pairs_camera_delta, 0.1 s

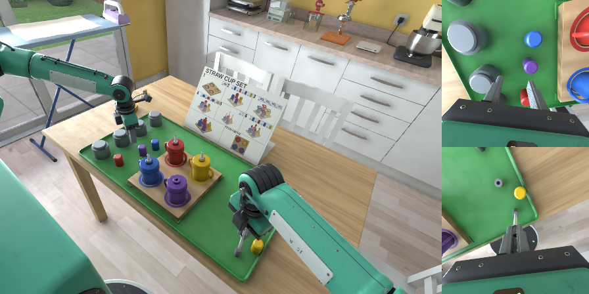R 62 228 622, -10 73 67, 60 58 -55, 7. L -357 -44 933, -10 74 67, 55 60 -58, 48. Base. Camera 721, 10 -73 -67

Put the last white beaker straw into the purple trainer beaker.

R: position x=+3 y=-39 z=-30 rotation rx=+0.0 ry=-0.2 rz=+0.3 grip=-7 | L: position x=+34 y=+24 z=+6 rotation rx=+0.0 ry=+0.1 rz=-0.1 | base forward=+0 left=+0 turn_left=+0.0
